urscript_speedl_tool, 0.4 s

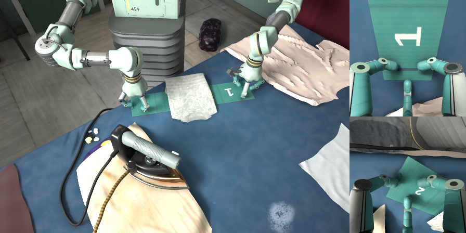R -157 775 646, 0 100 0, 98 0 17, 44, tips 0 -30 133, 26 15 133, -26 15 132. L 292 779 727, -3 100 -1, -65 -1 76, 45, tips 0 30 132, 27 -15 132, -27 -15 133. Base. Camera 780, -1 80 60, 100 1 0

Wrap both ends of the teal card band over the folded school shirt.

speedl(in_tool([-0.001, -0.018, 0.004, -0.10, 0.01, 0.00]), a=5) # right
rq_move(176) # right
set_thumb([0.000, 0.000, 0.000]) # right
set_index([0.000, 0.000, 0.000]) # right
set_middle([0.000, 0.000, 0.000]) # right
speedl(in_tool([-0.001, -0.001, -0.003, -0.04, 0.04, -0.01]), a=5) # left
rq_move(170) # left
set_thumb([0.000, 0.000, 0.000]) # left
set_index([0.000, 0.000, 0.000]) # left
set_middle([0.000, 0.000, 0.000]) # left
set_base([0.000, 0.000, 0.000])
